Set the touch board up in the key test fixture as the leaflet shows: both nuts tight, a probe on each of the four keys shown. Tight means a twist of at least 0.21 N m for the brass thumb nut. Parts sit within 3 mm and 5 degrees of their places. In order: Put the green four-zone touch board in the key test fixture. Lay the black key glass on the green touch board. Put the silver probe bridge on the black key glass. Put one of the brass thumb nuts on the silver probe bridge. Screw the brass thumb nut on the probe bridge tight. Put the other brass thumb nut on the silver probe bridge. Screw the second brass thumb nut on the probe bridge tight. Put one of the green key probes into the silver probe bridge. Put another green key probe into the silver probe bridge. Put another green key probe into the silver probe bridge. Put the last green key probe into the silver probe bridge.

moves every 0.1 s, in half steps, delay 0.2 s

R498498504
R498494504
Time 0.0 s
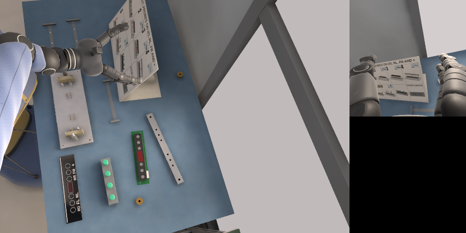C568 R489693379583538540525540412152t500408677i515590678m485590678e427618245

R498482504e501490492
R498466502e501472492
R498450502e501462492
R496444504e497460490
R498450504e499464490
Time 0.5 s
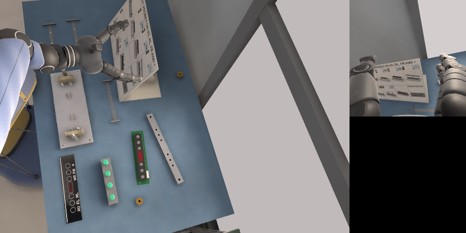C568 R489686379584537540525540412152t500408677i515590678m485590678e427611245

R498454502e501464492
R498456502e503464492
R498454504e501462492
R498456504e501464494
R498460504e503466494
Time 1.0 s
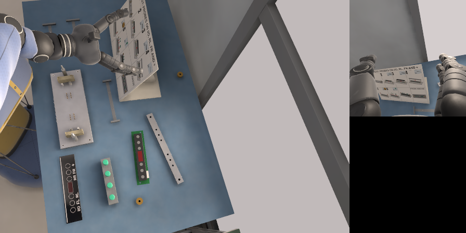C568 R489674379583538540525540412152t500408677i515590678m485590678e426600244

R498470504e510470495
hold
R498496502
hold
hold
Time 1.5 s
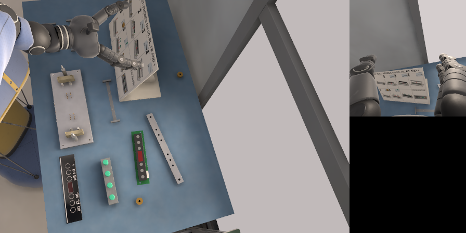C568 R489668379583538540525540412152t500408677i515590678m485590678e427593245

hold
hold
B496504502
B489510507
B480517511
B473525516
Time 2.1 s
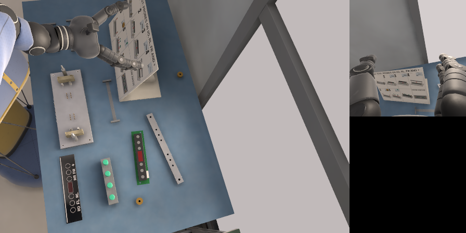C568 R489668380583538541525540412152t500408677i515590678m485590678e427592248

B466531520
B460536523
B455540526
B451543528
B449545529
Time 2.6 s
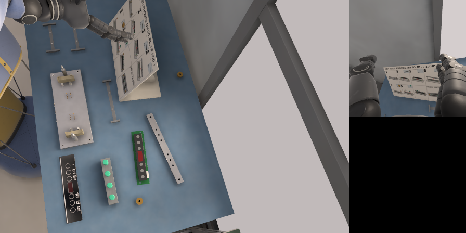C568 R475668411580538546531540414152t500408677i515590678m485590678e422592277

B448545529
B449544529
B452543528
B456539525
B461535522
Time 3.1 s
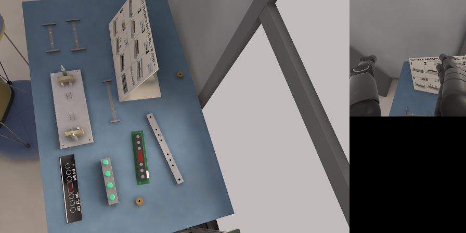C568 R451668456575538555540540418152t500408677i515590678m485590678e413592316

B467529519
B474523515
B482516510
B491508505
hold
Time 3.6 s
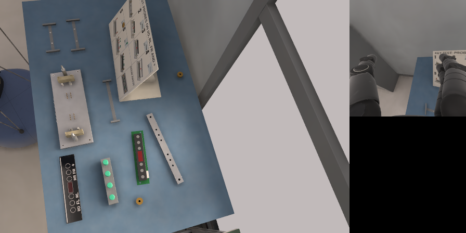C568 R432668484571538560546540420152t500408677i515590678m485590678e405593339

R500498498
hold
hold
hold
hold
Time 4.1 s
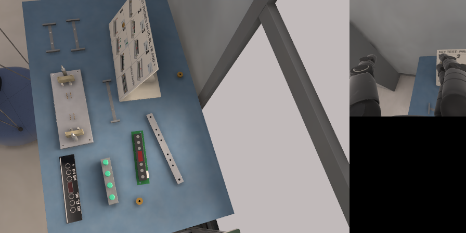C568 R431668485570538560546540421152t500408677i515590678m485590678e405593340

hold
hold
hold
hold
R501504494t500505500i500495500m500495500
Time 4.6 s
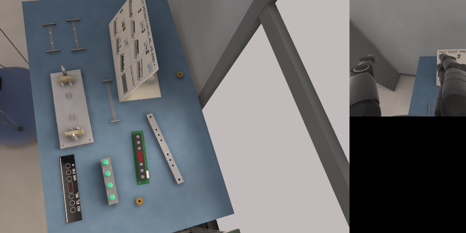C568 R431668485571538560546540421152t500408677i515590678m485590678e405593340

R506510481498500502500t500512500i500488500m500488500
R513518465493500509500t500511500i500489500m500489500
R520524452486502517500t500510499i500490499m500490499
R527530441475504531500t500507499i500490499m500490499
R532532435466508541500t500506500i500489500m500489500e479504448
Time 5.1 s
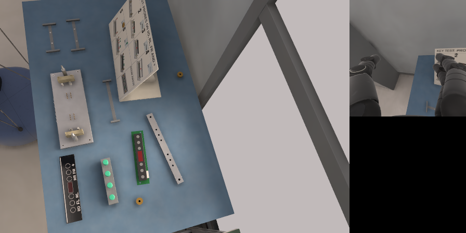C568 R433671480569543559544539419135t500420677i515578679m485578679e405597331

R535536426459512550500t500506500i500488500m500488500e479490472
R537540420457518550500t500507500i500488500m500488500e488488497
R542546410464524542500t500508500i500488500m500488500e498498498
R543552403477528530500t500508500i500488500m500488500e503512486
R542554397490532519500t500508500i500488500m500488500e502526462
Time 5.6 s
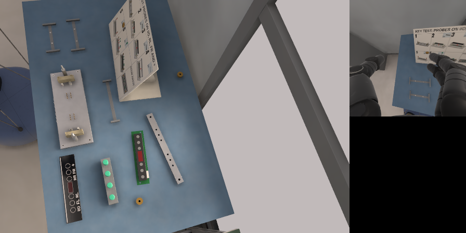C568 R442682459549581533522525406106t500431677i515560678m485560678e401597325

R540558396501536508500t500509500i500488500m500488500e499538446
R540556398504538504500t500510500i500488500m500488500
R541556400506538501500t500510500i500488500m500488500
R541556402506536501500t500510500i500495500m500495500e478524440
R543556401506536501500t500512500i500495500m500495500e469512445
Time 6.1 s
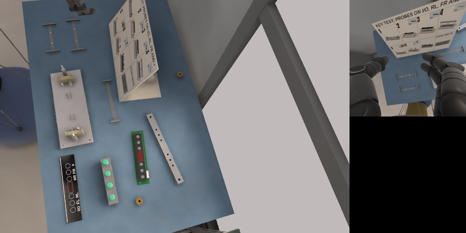C568 R454698430545588516489524403074t500445677i515542678m485542678e401607310

R541552400508538499500t500512500e476528440
R540556398508538499500t500502500e488552437
R542556397508536499500t500509498i500491498m500491498e488556437
R543556399508536499500t500502500i500499500m500499500e486556439
R541554400508536499500t500511498i500494499m500494499e484558441
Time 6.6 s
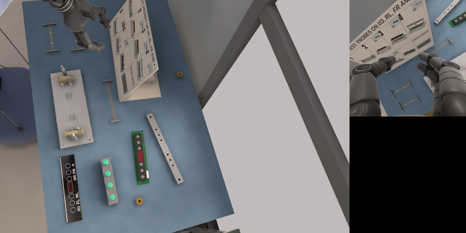C568 R465713403548587508458531415055t500458677i515535678m485535678e394615294

R541554400508536497500t500501501i500504501m500504501e483558443
R541554400510538497500e481558444
R540556398510538497500t500497501e479558446
R540556398510536497500e479560450
R543554399510536495500e477558452
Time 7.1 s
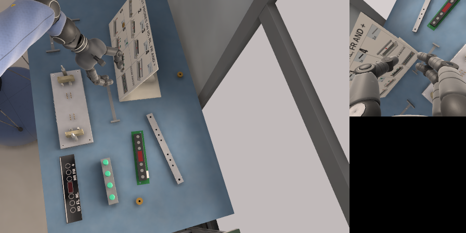C568 R477729374549587500433538437047t500464677i515534678m485534678e389629280

R543554399510534495500e478556458
R541554400508532497500
R542554397509530509500
R547552399510528521500
R547554401512524539500e527524513
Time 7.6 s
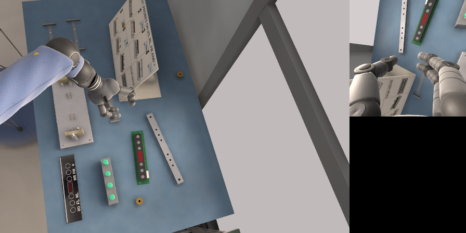C568 R488745346549587492417543464049t500463677i515535678m485535678e384643269

R545554405511518549500e552506541
R540546418511512549500e563502554
R534542432510508541500
R523536448507506527500
R514530462504502516500
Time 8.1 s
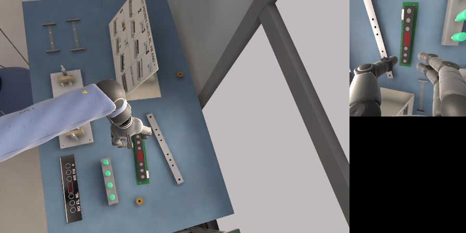C568 R499760321511599497402510483049t500463677i515535678m485535678e396646278

R508522477
R503514490498500502500
R500506498
hold
R498498502
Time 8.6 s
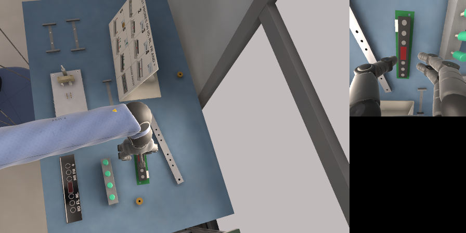C568 R502767313500600500401500485049t500463677i515535678m485535678e402650282

hold
hold
hold
R496494504
R496492504
hold
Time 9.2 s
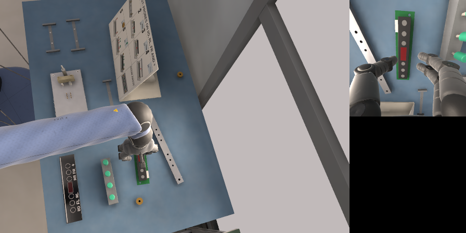C568 R502767313500600500401500485049t500463677i515535678m485535678e402650282

hold
hold
R508502501
R516508500
R516518502500498500500
R514524501
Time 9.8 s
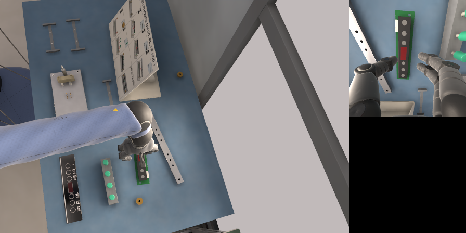C568 R503768313500600500401500485049t500463677i515535678m485535678e403651284

R506530501
R500532502
R496524502
R496512500
R498504500
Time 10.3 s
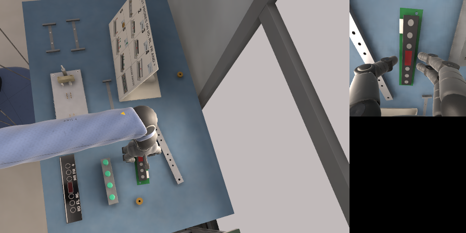C568 R506776313500600500401500484049t500463677i515535678m485535678e406655285

R498498502
hold
R498496502
Rt500504500i500496500m500496500
Rt500505500i500495500m500495500
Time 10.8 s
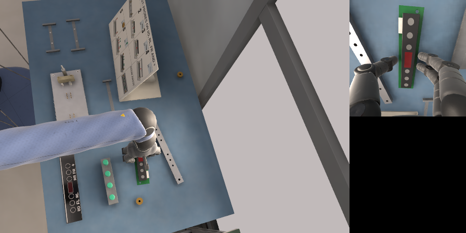C568 R506777313500600500401500484049t500463677i515535678m485535678e406656285

Rt500505500i500495500m500495500
Rt500505500i500495500m500495500
Rt500505500i500495500m500495500
Rt500505500i500495500m500495500
Rt500505500i500495500m500495500
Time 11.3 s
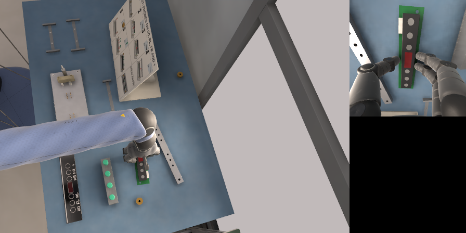C568 R506777313500600500401500484035t500471677i515528678m485528678e406656285

Rt500502499i500498499m500498499
Rt500508497i500494498m500494498
Rt500513495i500490496m500490496
R498494502t500515495i500488496m500488496
R498486502
R496474504t500513496
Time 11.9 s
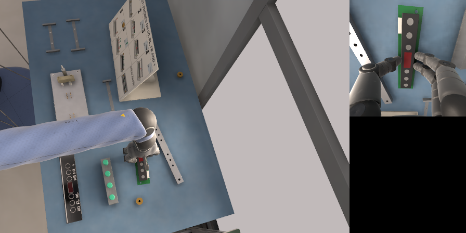C568 R506777313500600500401500484031t500474676i515527678m485527678e406656285

R487462509e496482500
R474456519
R457452530500498500500
R440454540
R427454551
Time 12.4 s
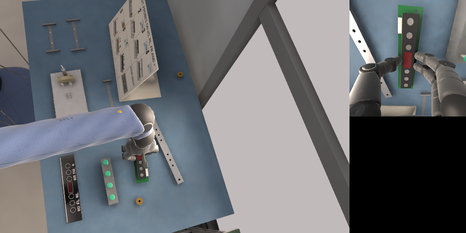C568 R502770316500600500401500484030t500474676i515527678m485527678e401650282

R415456558500498502500
R411458561500496502500e465478475
R408460563e468478479
R408462563500496502500e470478483
R408464563e471458493
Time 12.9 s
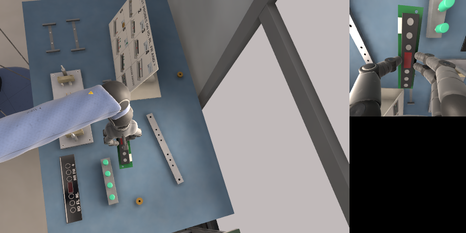C568 R482759330501600499402501481030t500474676i515527678m485527678e391644274

R408464565502496504500e474456497
R406462565502496504500e475470492
R406466565500496504500e481484490
R408470563500496502500e485486493
R408476563500496502500e487488495
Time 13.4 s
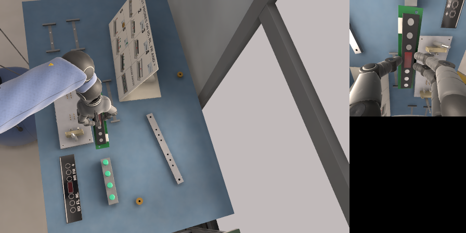C568 R458750346501600499402501478028t500474676i515525678m485525678e383634272

R410482563502496504500e492492499
R419496556e500498502
R432510549
R453528535500498502500
R470540521
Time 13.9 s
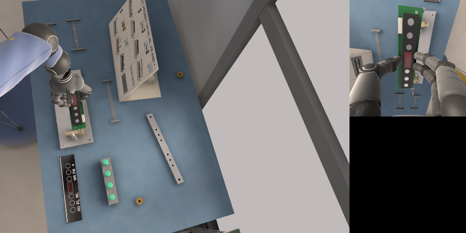C568 R435746361501600500403501475028t500474676i515525678m485525678e382632273

R485542511
R492538505
R496526502
R498514502
R498504502e498504496
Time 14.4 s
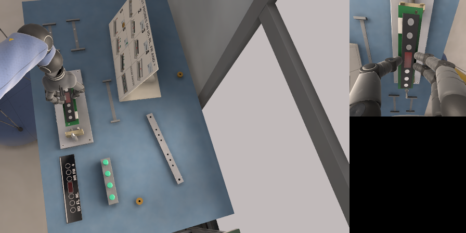C568 R430757365500600500403500474028t500474676i515525678m485525678e386637273

Re496500496
hold
hold
R498506502500500502500
R498516500498500504500
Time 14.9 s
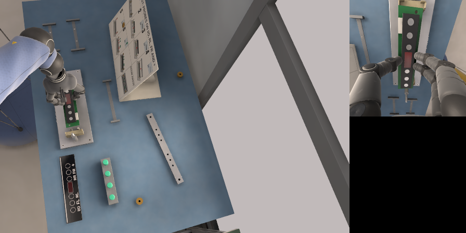C568 R430758365500600500403500474028t500474676i515525678m485525678e387637273

R498526498495498509500
R498530500493498511500
R498528502495498509500
R496522500498500504500
R496516500
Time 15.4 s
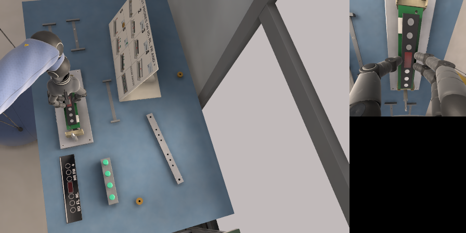C568 R430765365493600496404492473028t500474676i515525678m485525678e393640277

R496514500
R498512502e504508504
R500508504e502502502
hold
R498498502
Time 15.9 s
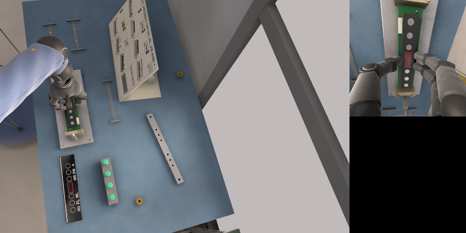C568 R430770364492600496404491474028t500475676i515525678m485525678e394642278

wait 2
Rt500506498i500494498m500494498
Rt500499500i500499500m500499500
Rt500498500i500501500m500501500
Rt500497500i500503500m500503500
Rt500497500i500504500m500504500
Rt500492500i500508500m500508500
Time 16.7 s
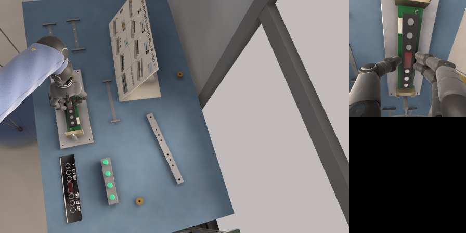C568 R430770364492600497404492474033t500472676i515527678m485527678e394642278

Rt500491500i500509500m500509500
hold
Rt500496500
Rt500498501
R498492502
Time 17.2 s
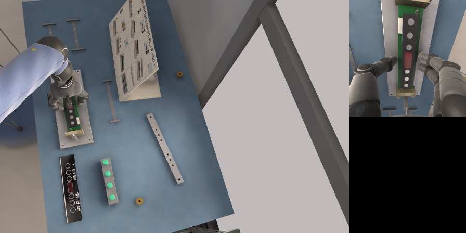C568 R430770364492600497404492474052t500462676i515537678m485537678e394642278

R498480502
R498464502
R498448502500500498500
R498436500499500492500
R497434492498500484500e458468478
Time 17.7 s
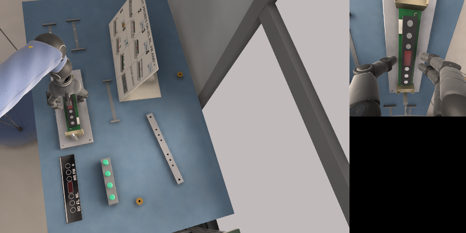C568 R430763364493600497404492474054t500461677i515537678m485537678e391639277

R498440478498500476500
R498450458497500470500
R502464436494500462500
R506478413492500455500e398532421
R506492399488500457500e394548420
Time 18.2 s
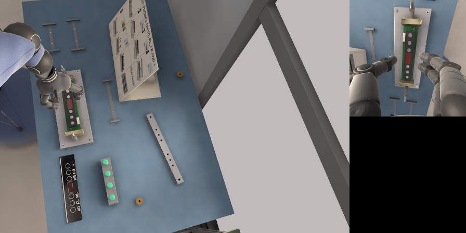C568 R430749355517598494405515474054t500461677i515537678m485537678e375635266

R507504389484502463500e398562425
R513512384484502475500e403570433
R515516380485504489500e408570440
R514520378493504507500e411564452
R516520378500504524500e428552465
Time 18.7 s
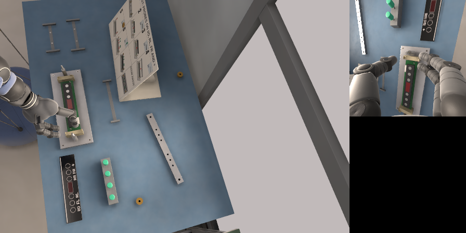C568 R434750325542589484411536471054t500461677i515537678m485537678e349649248

R519520380507502535500e450536477
R519520384514502541500e475520488
R518522394518502540500e500512498
R514522410517502535500e512502503
R509520431512502525500e518504504
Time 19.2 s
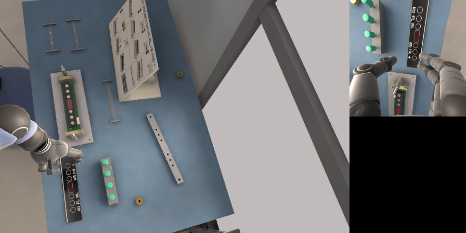C568 R438757293513599493404510475054t500461677i515537678m485537678e338657243

R507516451507502513500e516506504
R503516468503500506500
R498512484
R498506496498500500500
R498502500
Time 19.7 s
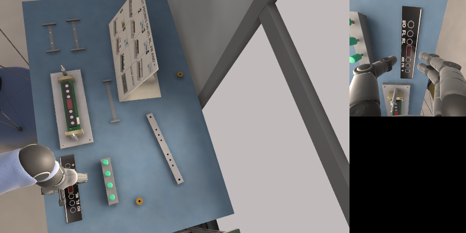C568 R440763281500600501403500476054t500461677i515537678m485537678e340658244

hold
hold
hold
R498506502
R498520502
R498536500
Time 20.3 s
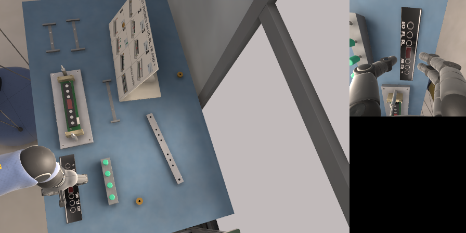C568 R440764281500600500403500476054t500461677i515537678m485537678e341658244

R496548500
R496546500
R498536502
R498522502
R496512504
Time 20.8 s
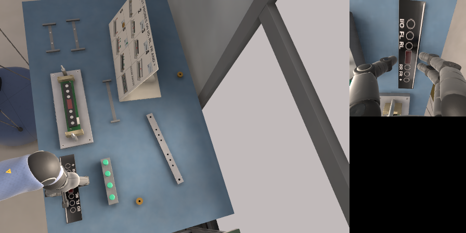C568 R440776280499600500403499476054t500461677i515537678m485537678e343662244

Re500498500
hold
hold
hold
Rt500505500i500496500m500496500
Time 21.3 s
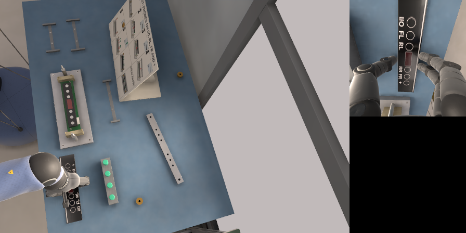C568 R440777280500600500403500476054t500461677i515537678m485537678e343662244

hold
Rt500505500i500495500m500495500
Rt500506500i500496500m500495500
Ri500495500
Rt500500499m500495500
Rt500498500i500495500m500495500
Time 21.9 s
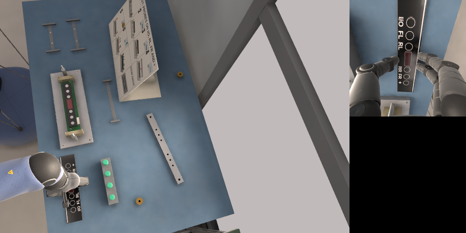C568 R439777280500600500403500476042t500468677i515533678m485533678e343662244

Ri500495500m500495500
Ri500495500m500495500
Ri500495500m500495500
Ri500500501m500495500
Rt500506498i500497499m500497499
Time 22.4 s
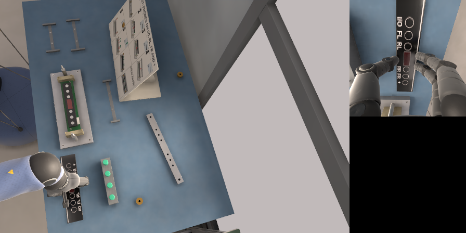C568 R439777280499600500403499476039t500466677i515528678m485527678e343662244

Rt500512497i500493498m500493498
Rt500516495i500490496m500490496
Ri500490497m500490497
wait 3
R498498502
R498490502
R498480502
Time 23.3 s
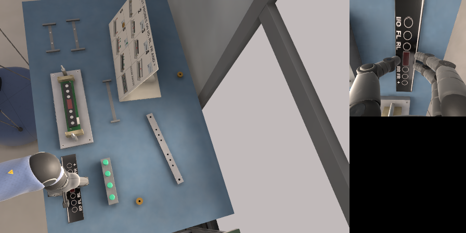C568 R439777280500600500403500476034t500470676i515526678m485526678e343662244

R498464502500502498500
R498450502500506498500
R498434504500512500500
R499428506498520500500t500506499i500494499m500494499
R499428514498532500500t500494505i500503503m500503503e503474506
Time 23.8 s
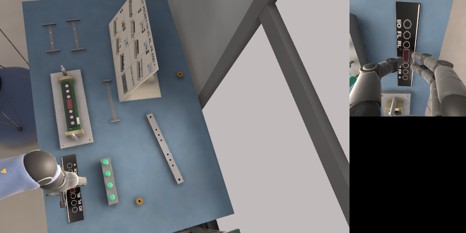C568 R439768280501600500402501480013t500482672i515517675m485517675e340660243

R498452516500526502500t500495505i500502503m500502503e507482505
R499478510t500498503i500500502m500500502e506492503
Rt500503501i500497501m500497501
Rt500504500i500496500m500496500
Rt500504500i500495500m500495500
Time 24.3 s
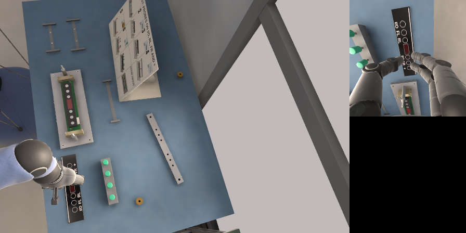C568 R439758282500600500400500496014t500480676i515517678m485517678e340656244

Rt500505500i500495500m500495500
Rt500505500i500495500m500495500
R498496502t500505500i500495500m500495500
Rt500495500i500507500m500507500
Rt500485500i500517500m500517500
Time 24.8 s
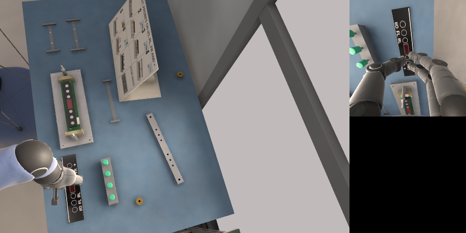C568 R439758282500600500400500496000t500487676i515510678m485510678e340656244

Rt500477500i500522500m500522500
Rt500480500i500521500m500521500
hold
hold
hold
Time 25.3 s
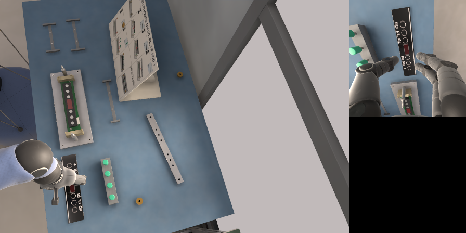C568 R439758282500600500400500496050t500462677i515535678m485535678e340656244

hold
R498498502
R500508500
R500520500500496500500
R502534498500486500500
R504548496500478500500
